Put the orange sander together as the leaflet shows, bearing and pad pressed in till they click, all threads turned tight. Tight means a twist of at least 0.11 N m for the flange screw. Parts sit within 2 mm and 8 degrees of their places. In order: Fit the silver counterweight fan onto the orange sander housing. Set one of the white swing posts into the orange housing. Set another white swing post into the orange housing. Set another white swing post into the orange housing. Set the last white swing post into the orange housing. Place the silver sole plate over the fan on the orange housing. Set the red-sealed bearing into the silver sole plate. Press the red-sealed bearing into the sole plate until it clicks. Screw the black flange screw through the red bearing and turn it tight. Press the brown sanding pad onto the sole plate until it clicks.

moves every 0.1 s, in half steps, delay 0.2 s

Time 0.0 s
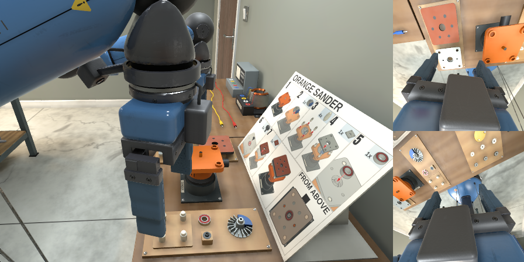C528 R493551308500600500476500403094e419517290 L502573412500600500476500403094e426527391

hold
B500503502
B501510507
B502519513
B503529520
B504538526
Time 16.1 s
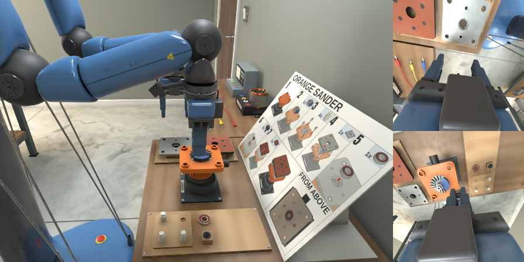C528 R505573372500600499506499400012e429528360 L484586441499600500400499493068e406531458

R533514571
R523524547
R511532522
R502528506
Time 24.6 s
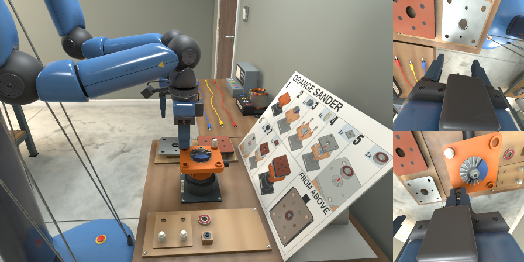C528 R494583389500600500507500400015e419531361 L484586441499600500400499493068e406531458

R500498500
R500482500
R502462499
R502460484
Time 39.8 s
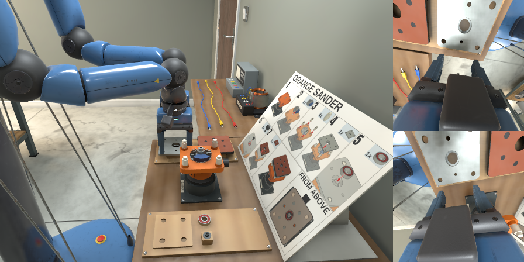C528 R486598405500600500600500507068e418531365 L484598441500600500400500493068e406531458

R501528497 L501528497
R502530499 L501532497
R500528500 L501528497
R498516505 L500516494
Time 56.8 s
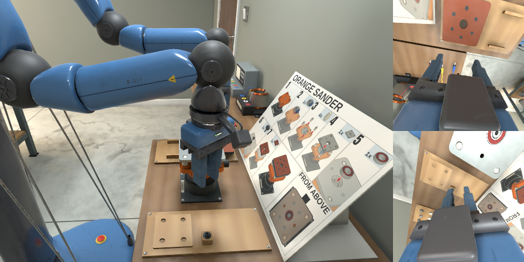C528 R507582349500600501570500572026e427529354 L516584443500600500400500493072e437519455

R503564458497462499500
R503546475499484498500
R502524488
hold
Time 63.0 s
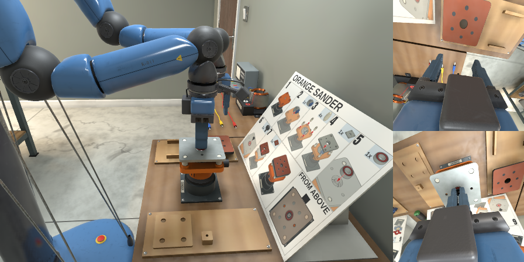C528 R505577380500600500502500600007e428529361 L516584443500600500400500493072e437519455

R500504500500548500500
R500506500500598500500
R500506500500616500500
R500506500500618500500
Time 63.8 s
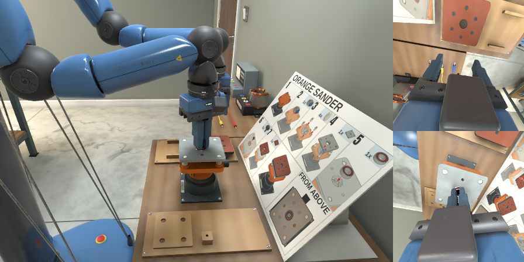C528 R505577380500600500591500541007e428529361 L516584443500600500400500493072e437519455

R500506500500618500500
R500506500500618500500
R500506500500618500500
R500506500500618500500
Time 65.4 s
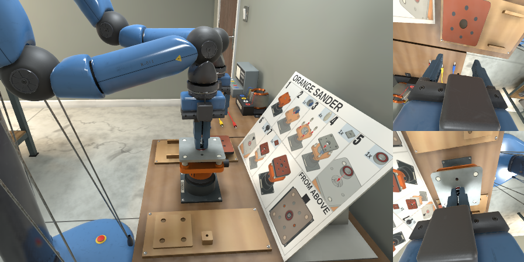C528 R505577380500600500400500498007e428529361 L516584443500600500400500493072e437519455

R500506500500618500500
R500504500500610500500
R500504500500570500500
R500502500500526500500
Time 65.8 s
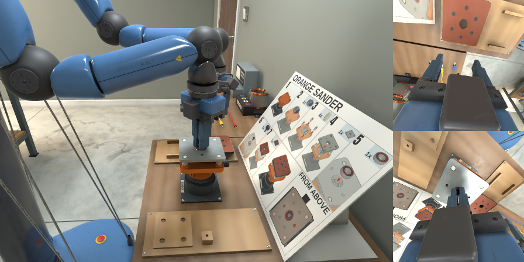C528 R505578380500600500442500581007e428529361 L516584443500600500400500493072e437519455

hold
hold
R500500500500500500510
R500496500500492500508
R500496500500452500500
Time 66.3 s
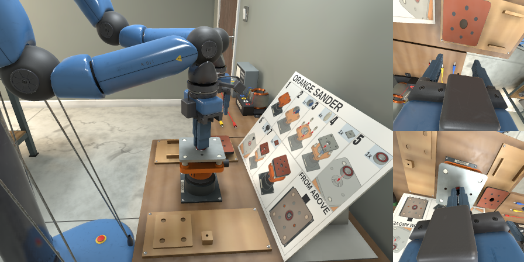C528 R505578380500600500451500587007e428529361 L516584443500600500400500493072e437519455

R500496500500408500500
R500498500500388500500
R500498500500384500500
R500500500500382500500
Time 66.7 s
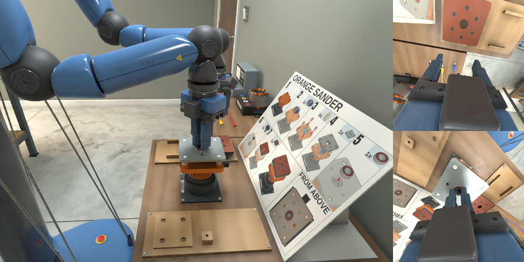C528 R505577380500600500417500556015e428529361 L516584443500600500400500493072e437519455

R500500500500382500500
R500500500501384502500
R500500500501384502500
R498500501500382500500
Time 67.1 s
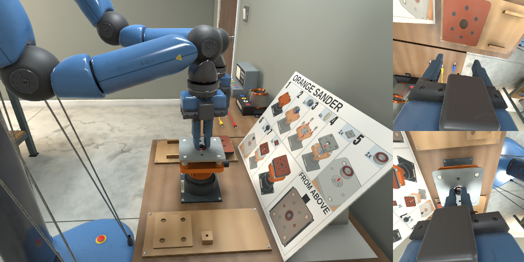C528 R505577380500600500404500471015e428529361 L516584443500600500400500493072e437519455

R498500501500382500500
R499498498500384500500
R499498498500384500500
R500500500500384500500
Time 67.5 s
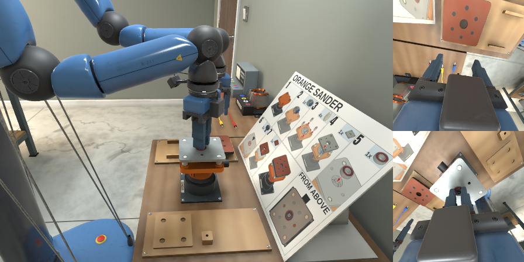C528 R505577380500600500462500407015e428529361 L516584443500600500400500493072e437519455

R501500502500382500500
R500500500500382500500
R498500501500384500500
R498500501500384500500
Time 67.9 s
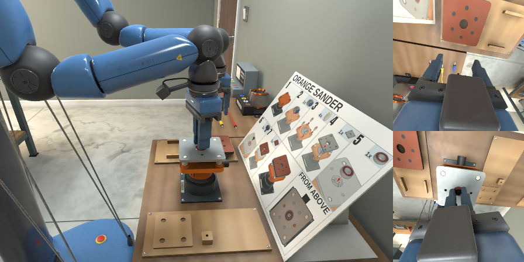C528 R505577380500600500548500412015e428529361 L516584443500600500400500493072e437519455

R500500500500384500500
R500500500500382500500
R500498500500382500500
R500498500500384500500
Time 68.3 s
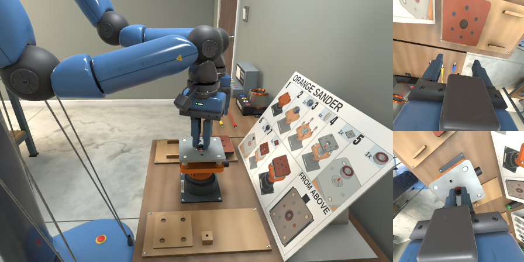C528 R505577380500600500598500481015e428529361 L516584443500600500400500493072e437519455

R500500500500384500500
R500500500500384500500
R500500500500382500500
R498502501500382500500
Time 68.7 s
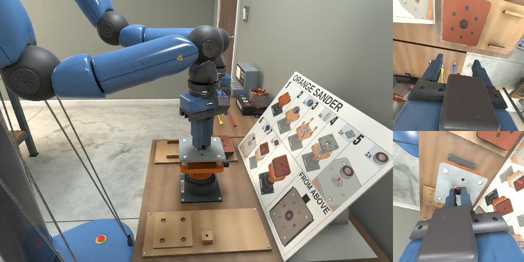C528 R505577380500600500577500564015e428529361 L516584443500600500400500493072e437519455

R498502501500392500500
R499502498500434500500
R499500498502476499500
R500500500
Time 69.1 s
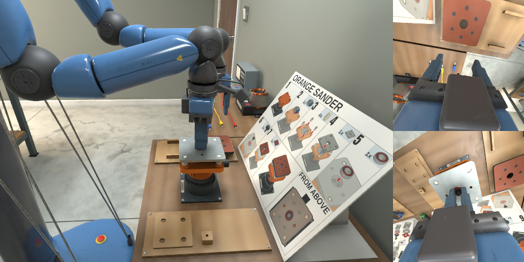C528 R505577380500600500504500600015e428529361 L516584443500600500400500493072e437519455

R500500500500500500500
R500500500500500500485
R498504501
R498506501500508500500
R498508501500550500500
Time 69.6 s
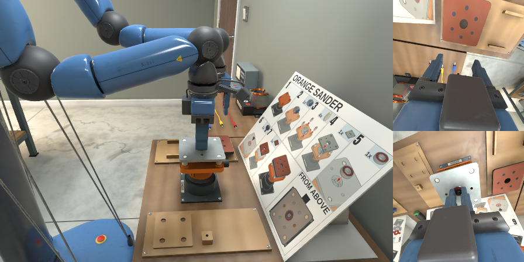C528 R505577380500600500502500600015e428529361 L516584443500600500400500493072e437519455

R497508499500594500500
R497508499501614502500
R498508501501618502500
R498508501499618503500
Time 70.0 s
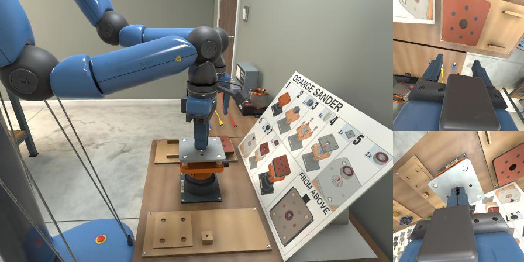C528 R505578380501600500546499589007e428529361 L516584443500600500400500493072e437519455

R498508501500618500500
R498508501500620500500
R498508501501620502500
R500508500501618502500
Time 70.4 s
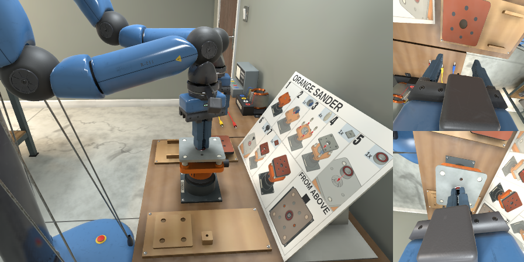C528 R505578380501600500598499520007e427529361 L516584443500600500400500493072e437519455

R500508500500618500500
R500508500500618500500
R500508500500618500500
R500508500500618500500
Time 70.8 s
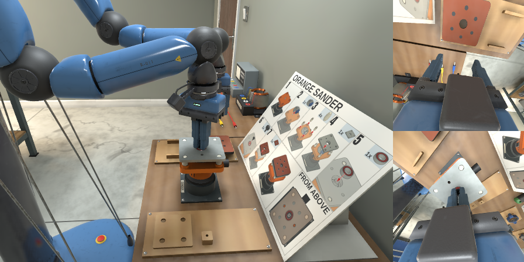C528 R504578380500600500584500446007e427529361 L516584443500600500400500493072e437519455

R500508500500620500500
R500508500500620500500
R502508499502618499500
R502508499502618499500
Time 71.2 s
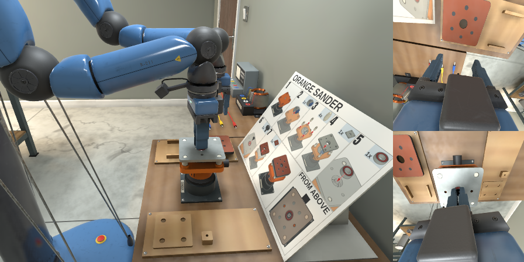C528 R504578380500600500500500400007e427529361 L516584443500600500400500493072e437519455

R502508499500620500500
R502508499500620500500
R502508499500620500500
R499508498500618500500
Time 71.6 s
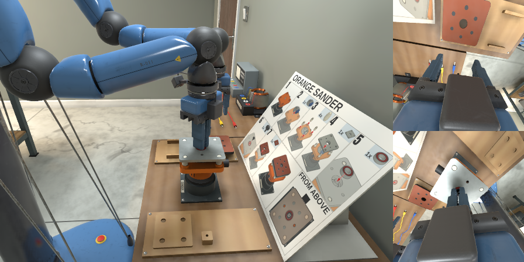C528 R504578381500600500422500437007e428529361 L516584443500600500400500493072e437519455

R499508498500618500500
R499508498500620500500
R499508498500620500500
R499506498500618500500
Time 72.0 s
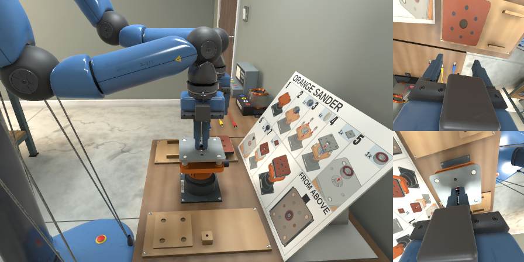C528 R505578381500600500402500520007e428529361 L516584443500600500400500493072e437519455

R499504498500610500500
R499504498500570500500
R500504500500526500500
hold
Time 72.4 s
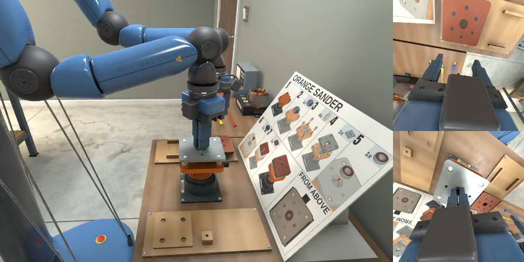C528 R505578380500600500447500585007e428529361 L516584443500600500400500493072e437519455

hold
R499500498500502500510
R499498498500494500507
R499496498500452500500
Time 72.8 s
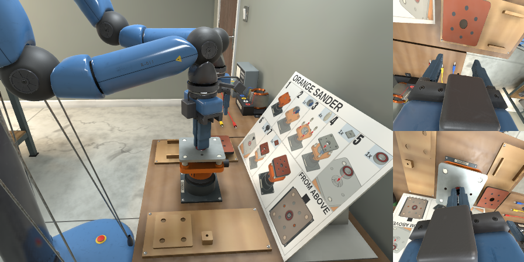C528 R505578380500600500452500588007e428529361 L516584443500600500400500493072e437519455

R500496500500406500500
R498498501500386500500
R498500501500384500500
R500500500500384500500
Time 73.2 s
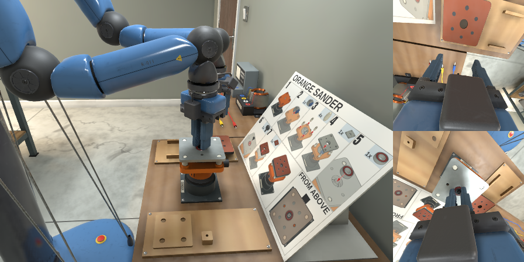C528 R505577380500600500417500556014e428529361 L516584443500600500400500493072e437519455

R500500500500382500500
R500500500500384500500
R500500500500384500500
R500500500500382500500
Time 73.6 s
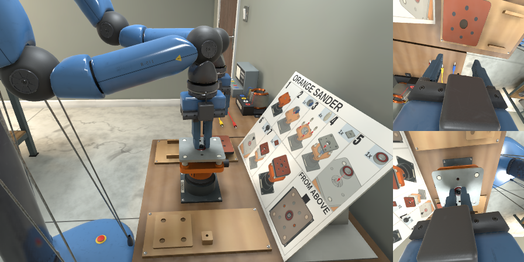C528 R505577380500600500404500471014e427529361 L516584443500600500400500493072e437519455

R500500500500382500500
R500498500500384500500
R500498500500384500500
R500500500500384500500
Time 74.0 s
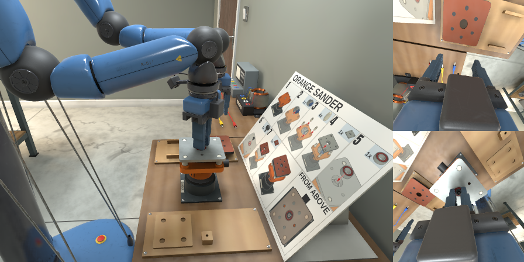C528 R505577380500600500462500408014e428529361 L516584443500600500400500493072e437519455

R498500501500382500500
R498500501500382500500
R500500500500384500500
R500500500500384500500
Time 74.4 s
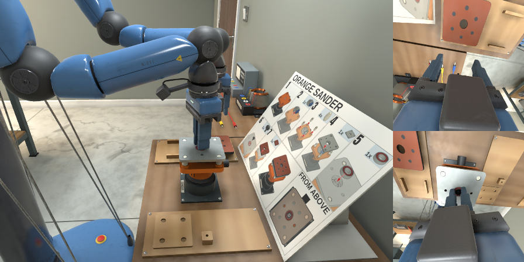C528 R505577380500600500547500412014e428529361 L516584443500600500400500493072e437519455

R499498498499382498500
R500498500499382498500
R500500500500384500500
R500500500500384500500
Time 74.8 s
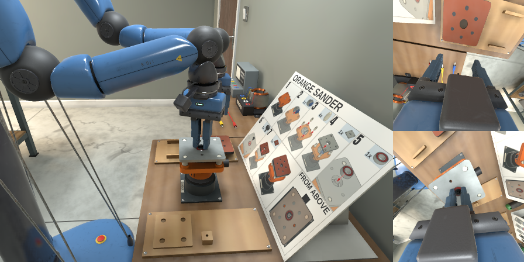C528 R505577380500600500598500481014e428529361 L516584443500600500400500493072e437519455

R500500500500382500500
R498500501500382500500
R498500501500384500500
R500502500500384500500
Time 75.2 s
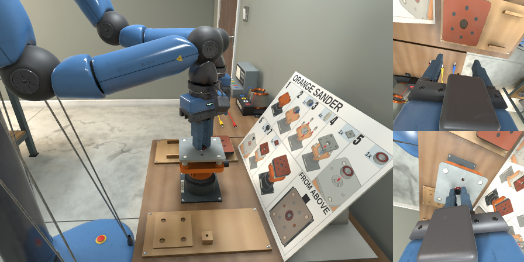C528 R505577380500600500577500564014e428529361 L516584443500600500400500493072e437519455

R500504500500392500500
R500502500500432500500
R497502499500476500500
hold
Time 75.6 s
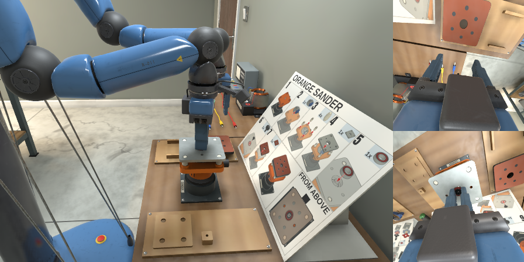C528 R505578380500600500507500600014e428529361 L516584443500600500400500493072e437519455

hold
R498504501500502500485
R497508499500510500500
R497508499500550500500
R497508499500594500500
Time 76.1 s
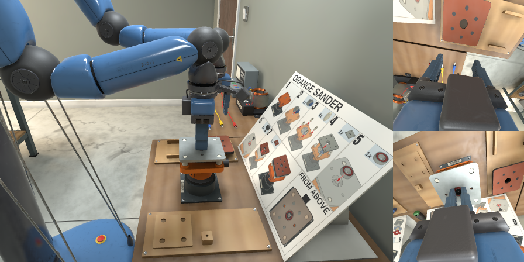C528 R505578380500600500502500600014e428529361 L516584443500600500400500493072e437519455

R498508501501614502500
R498508501501618502500
R498508501500618500500
R498508501500620500500
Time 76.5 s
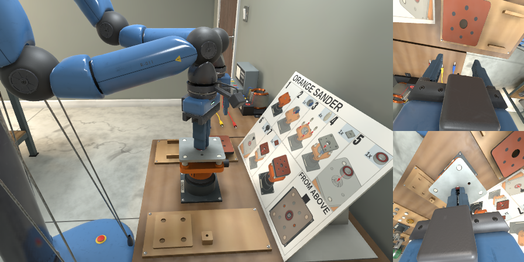C528 R505578380500600500565500576007e428529361 L516584443500600500400500493072e437519455

R498508501501620502500
R500508500501620502500
R500508500500620500500
R500508500500620500500
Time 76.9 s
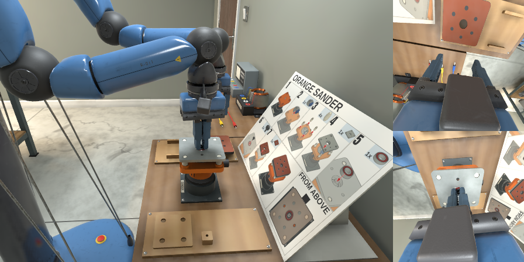C528 R505578380500600500600500498007e428529361 L516584443500600500400500493072e437519455

R500508500500618500500
R500508500500618500500
R500508500500620500500
R500508500502620499500
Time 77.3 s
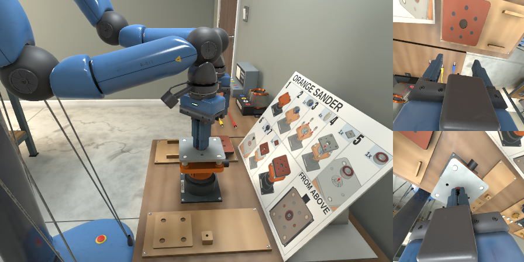C528 R504578380500600500562500421007e428529361 L516584443500600500400500493072e437519455

R500510500502620499500
R502510499500620500500
R502510499500620500500
R502510499500620500500
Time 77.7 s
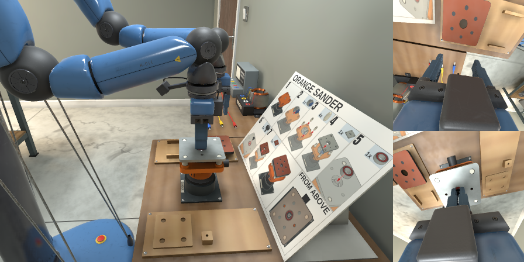C528 R504578380500600500489500401007e427529361 L516584443500600500400500493072e437519455

R502510499500620500500
R501510497500620500500
R499510498500620500500
R499510498500620500500
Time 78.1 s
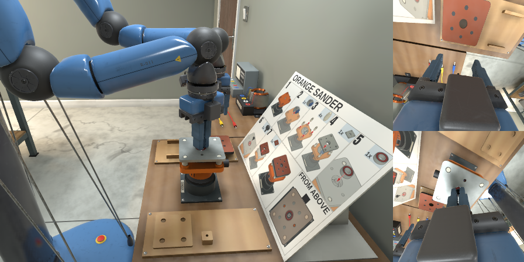C528 R504578381500600500410500456007e428529361 L516584443500600500400500493072e437519455

R499510498500620500500
R499510498500620500500
R499508498500618500500
R499506498500610500500
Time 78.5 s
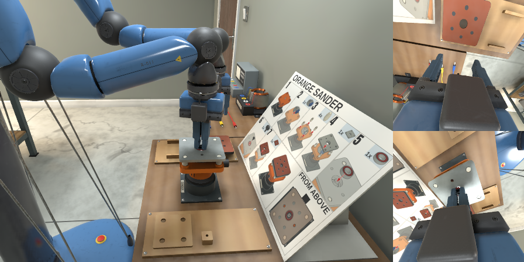C528 R505578381500600500409500541007e428529361 L516584443500600500400500493072e437519455

R499506498500570500500
R499506498500528500500
hold
hold
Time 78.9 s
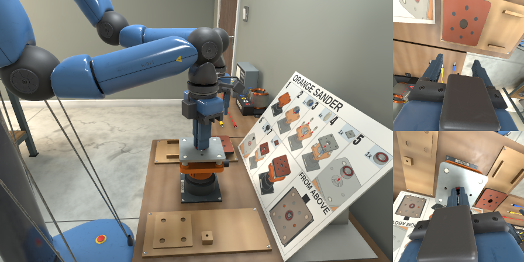C528 R505578380500600500451500587007e428529361 L516584443500600500400500493072e437519455

R500502500500502500510
R500498500500494500507
R500498500500452500500
R499498498500408500500
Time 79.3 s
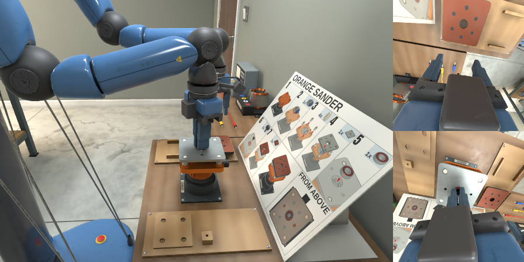C528 R505578380500600500451500587007e428529361 L516584443500600500400500493072e437519455

R499498498500388500500
R500498500500384500500
R500500500500382500500
R500500500500382500500
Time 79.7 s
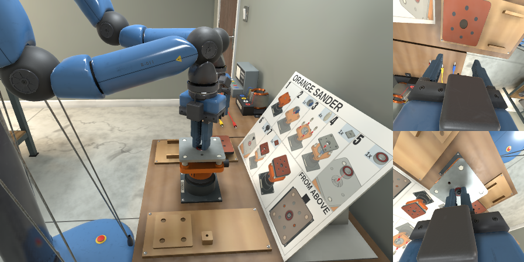C528 R505578380500600500407500537014e428529361 L516584443500600500400500493072e437519455

R500500500500384500500
R500500500500384500500
R498500501500382500500
R498500501500382500500
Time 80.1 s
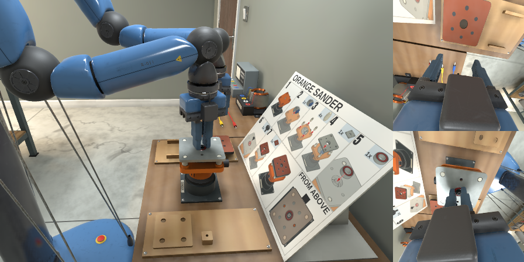C528 R505578380500600500418500442014e427529361 L516584443500600500400500493072e437519455

R500500500500382500500
R500500500500384500500
R500498500500384500500
R500498500500384500500
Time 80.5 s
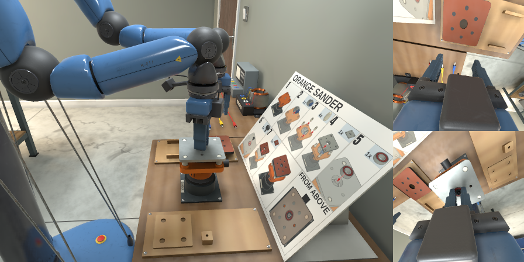C528 R505578380500600500483500402014e427529361 L516584443500600500400500493072e437519455

R500500500500384500500
R498500501500384500500
R500500500500382500500
R500500500500382500500
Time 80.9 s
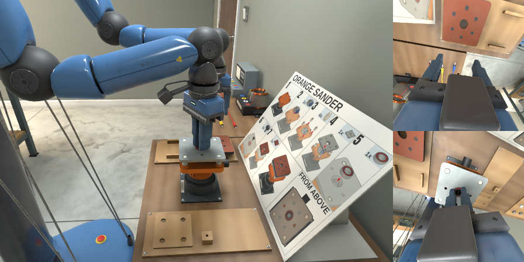C528 R505578380500600501565500424014e428529361 L516584443500600500400500493072e437519455

R500500500499382498500
R500498500499384498500
R497498499500384500500
R498500501500382500500
